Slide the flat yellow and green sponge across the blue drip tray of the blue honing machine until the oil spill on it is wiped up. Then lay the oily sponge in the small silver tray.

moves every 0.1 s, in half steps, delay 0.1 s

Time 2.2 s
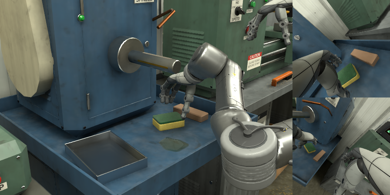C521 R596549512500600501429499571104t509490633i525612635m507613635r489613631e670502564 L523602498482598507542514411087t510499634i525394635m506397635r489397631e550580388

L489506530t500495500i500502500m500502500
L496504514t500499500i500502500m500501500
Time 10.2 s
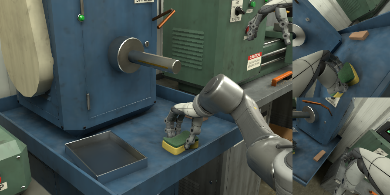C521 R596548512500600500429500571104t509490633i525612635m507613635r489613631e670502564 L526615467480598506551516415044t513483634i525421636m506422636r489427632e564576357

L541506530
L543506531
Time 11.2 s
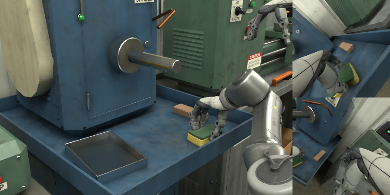C521 R596548512500600500429500571104t509490633i525612635m507613635r489613631e670502564 L545615479480598506551516415045t513483634i525421636m506423636r489427632e560588370

hold
L498500504
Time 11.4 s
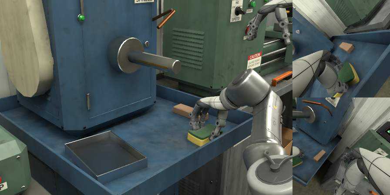C521 R596548512500600500429500571104t509490633i525612635m507613635r489613631e670502564 L545615479480598506551516415045t513483634i525421636m506423636r489427632e559588370

L495486502
L482474496
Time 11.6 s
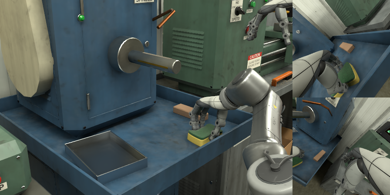C521 R596549512500600500429500571104t509490633i525612635m507613635r489613631e670502564 L545614479480598506551516415045t513483634i525422636m506423636r489427632e559588370

L456466486
L431468477
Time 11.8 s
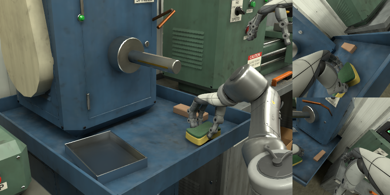C521 R596549512500600500429500571104t509490633i525612635m507613635r489613631e670502564 L542611478480598506551516415044t513483634i525422636m506423636r489427631e559585369

L415478470
L408488465
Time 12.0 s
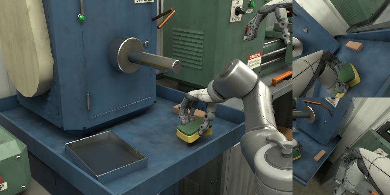C521 R596548512500600500429500571104t509490633i525612635m507613635r489613631e670502564 L533607474481598506551516415044t513483634i525422636m506423636r489427631e559579366

L407492462
L407492462
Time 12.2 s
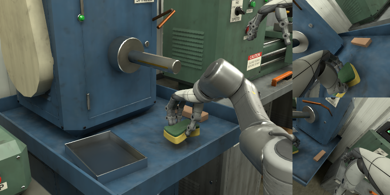C521 R596548512500600500429500571104t509490633i525612635m507613635r489613631e670502564 L523606470481598506551515415044t513483634i525422636m506423636r489427631e560573362

L405492461
L407492462
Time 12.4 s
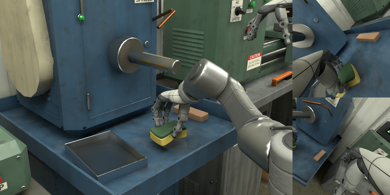C521 R596548512500600500429500571104t509490633i525612635m507613635r489613631e670502564 L513605465481598506551515415044t513483634i525422636m506423636r489427631e562569359

L408490460
L408490460
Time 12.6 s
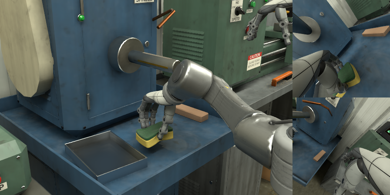C521 R596548512500600500429499571104t509490633i525612635m507613635r489613631e670502564 L503604461481598507550516415044t513483634i525422636m506423636r489427631e562565358

L408492460
L410494461
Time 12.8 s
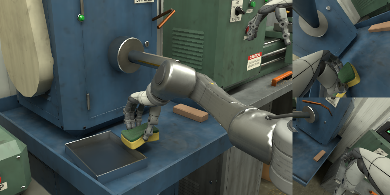C521 R596548512500600500429499571104t509490633i525612635m507613635r489613631e670502564 L493603456481598507550516415044t513483634i525422636m506423636r489427631e561563358

L414496463
L426500469
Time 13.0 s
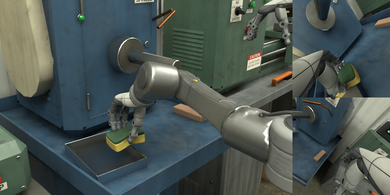C521 R596549512500600501429499571104t509490633i525612635m507613635r489613631e670502564 L483602451481598507550516415044t513483634i525422636m506423636r489427631e560562360

L446504480
L467504490
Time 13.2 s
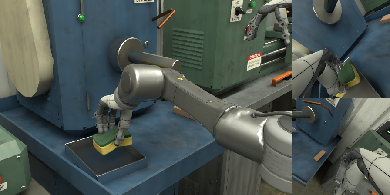C521 R596549512500600501429499571104t509490633i525612635m507613635r489613631e670502564 L475602448481598507551516415044t513483634i525422636m506423636r489427631e559563362

L486502498
hold
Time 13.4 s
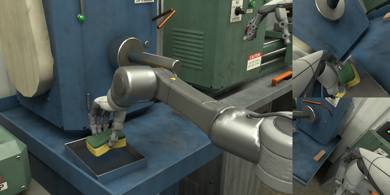C521 R596549512500600500429500571104t509490633i525612635m507613635r489613631e670502564 L472602447481598507551516415044t513483634i525422636m506423636r489427631e558564364

hold
hold
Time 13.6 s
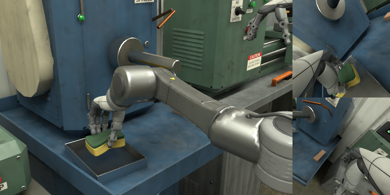C521 R596548512500600500429500571104t509490633i525612635m507613635r489613631e670502564 L472602447480598507551516415044t513483634i525422636m506423636r489427631e558564364

L501518503
L501532503
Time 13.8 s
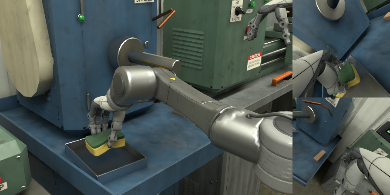C521 R596548512500600500429500571104t509490633i525612635m507613635r489613631e670502564 L472602447480598507551516415044t513483634i525422636m506423636r489427631e558564364

L500538504
L500536504
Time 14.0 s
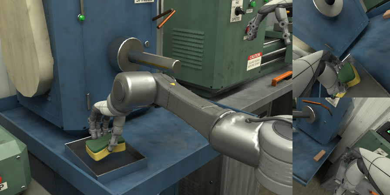C521 R596548512500600500429500571104t509490633i525612635m507613635r489613631e670502564 L472606447480598507551516415044t513483634i525422636m506423636r489427631e558566364

L501534503
L501528503
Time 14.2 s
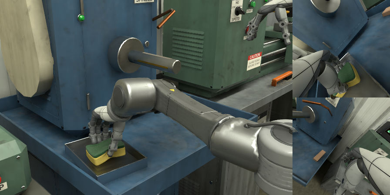C521 R596549512500600500429500571104t509490633i525612635m507613635r489613631e670502564 L472610447480598507551516415044t513483634i525422636m506423636r489427631e558568364

L501516503
L501508503
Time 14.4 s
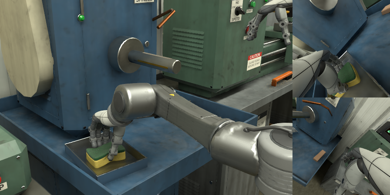C521 R596548512500600500429500571104t509490633i525612635m507613635r489613631e670502564 L472613447480598507551516415044t513483634i525422636m506423636r489427631e558569364

hold
hold
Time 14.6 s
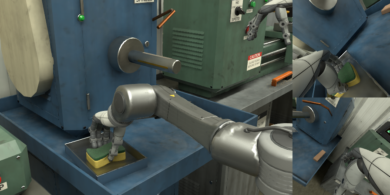C521 R596548512500600500429499571104t509490633i525612635m507613635r489613631e670502564 L472613447480598507551516415044t513483634i525421636m506423636r489427631e558570364

Lt501494500r500502500
Lt500498500i500498500m500496500r500496501
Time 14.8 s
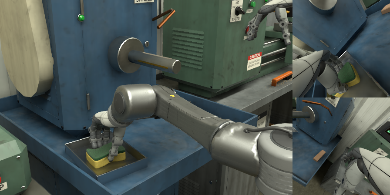C521 R596549512500600500429500571104t509490633i525612635m507613635r489613631e670502564 L472613447480598507551516415044t513483634i525421636m506423636r489427631e558570364

Lt499506500i500489500m500487500r500486501
Lt498510500i500483500m500482500r500480500
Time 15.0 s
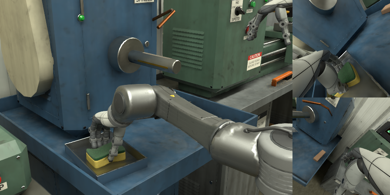C521 R596549512500600500429500571104t509490633i525612635m507613635r489613631e670502564 L472613447480598507551516415048t513484634i525419636m506420636r489424632e558570364

Lt498510499i500485499m500485499r500484499
Lt499508499m500492499r500486498
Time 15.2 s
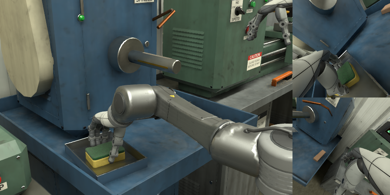C521 R596549512500600500429500571104t509490633i525612635m507613635r489613631e670502564 L472613446480598507551516415067t512491634i525408636m506407636r489410632e558570364

Lt500503500i500498500r500494499
Lr500498500
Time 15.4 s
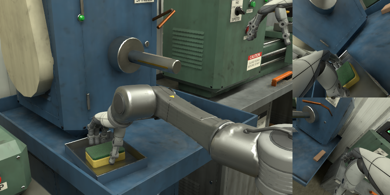C521 R596549512500600500429500571104t509490633i525612635m507613635r489613631e670502564 L472613446480598507551516415077t511496634i525403635m506403635r489403631e558570364

L501498503t500499500m500501500
L501484503t500499500
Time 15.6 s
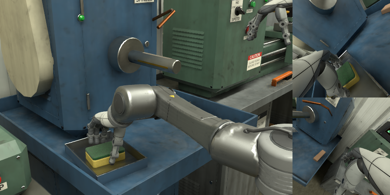C521 R596548512500600500429500571104t509490633i525612635m507613635r489613631e670502564 L472613447480598507551516415076t511496634i525403635m506403635r489402631e558570364

L501464503t500501500i500499500m500499500r500499500
L502436501t500501500
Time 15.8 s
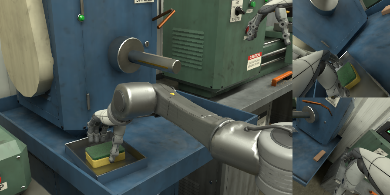C521 R596549512500600500429500571104t509490633i525612635m507613635r489613631e670502564 L472611446480598507551516415075t511495634i525403636m506403635r489402632e558569364

L506418496t500501500i500498500m500498500r500498500
L512424488t499503500i500496500m500496500r500496500
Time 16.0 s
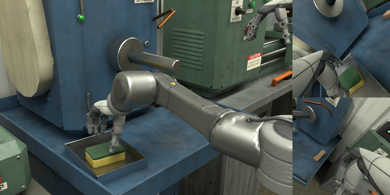C521 R596549512500600500429500571104t509490633i525612635m507613635r489613631e670502564 L472603446480598507551516415077t511496634i525402636m506402635r489402632e558566364

L515442482t500502500i500498500m500498500r500498500
L514456480t499505500i500496500m500496500r500496500
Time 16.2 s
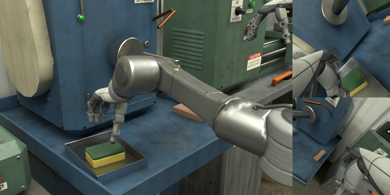C521 R596548512500600500429500571104t509490633i525612635m507613635r489613631e670502564 L474595444480598507551516415081t511498634i525400636m506400635r489399632e559560362

L514466480t500502500i500498500m500498500r500498500
L513470482t499505500i500495500m500495500r500495500
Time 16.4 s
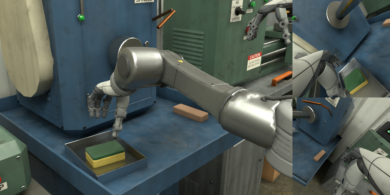C521 R596548512500600500429500571104t509490633i525612635m507613635r489613631e670502564 L475590441480598507551516415085t510500634i525398636m506398635r489398632e560556360

L511476485t499505500i500495500m500495500r500495500
L508488493498500499500
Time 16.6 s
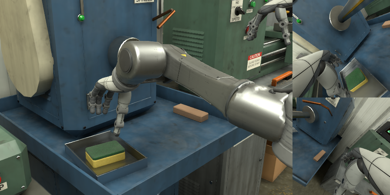C521 R596549512500600500429500571104t509490633i525612635m507613635r489613631e670502564 L477587439480598507551516415091t510503634i525395636m506396635r489395632e562552358

hold
Lm500499500
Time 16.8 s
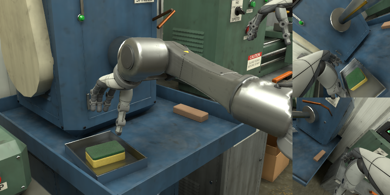C521 R596548512500600500429500571104t509490633i525612635m507613635r489613631e670502564 L477585438480598506551516415096t509506634i525393636m506393635r489392632e563550356

hold
hold
